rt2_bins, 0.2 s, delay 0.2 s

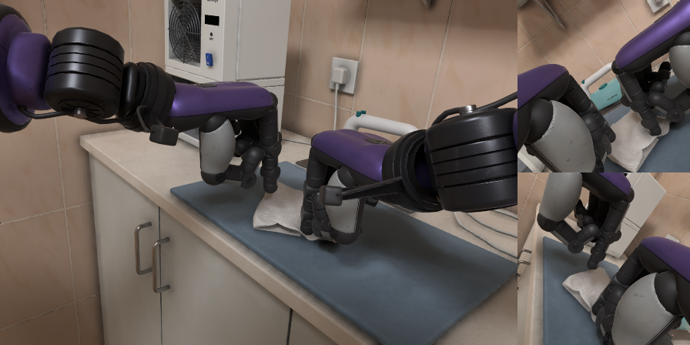R 796 -314 873, 36 21 -91, 87 26 41, 0, tips 37 77 141, 30 83 218, 11 76 130, -17 70 116, -39 68 105. L 840 -234 923, 31 -37 -88, -65 58 -48, 0, tips 36 -77 140, 30 -84 218, 11 -76 130, -18 -70 116, -39 -68 105. Camera 169 -255 1204, 93 5 -37, 8 -99 7

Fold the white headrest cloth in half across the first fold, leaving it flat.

0 128 128 128 128 128 128 255 128 128 128 128 125 127 128 128 128 128 128 128 128 128 128 128 128 128 128 128 128 255 128 128 128 128 128 128 128 128 128 128 128 128 128 128 128
